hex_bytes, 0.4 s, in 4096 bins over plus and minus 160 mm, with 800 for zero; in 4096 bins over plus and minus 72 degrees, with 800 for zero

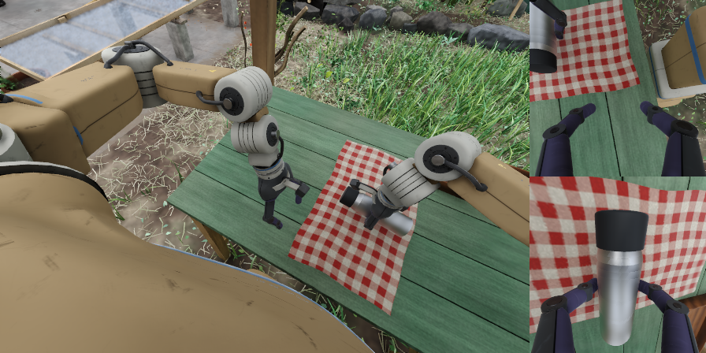R 300 555 253, 19 96 21, 53 -28 80, 50, tips 0 -33 145, 0 33 146. L 58 499 224, 32 93 -20, -62 4 -78, 65, tips 0 41 146, 0 -40 147. Base. Head 31 57. Camera 1425, 0 84 55, 100 0 0

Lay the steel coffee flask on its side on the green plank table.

8917B19A68137C77D0B888008008008008008007C182489F7C77DE7F87BA8008008008008008008007FD7FE800800
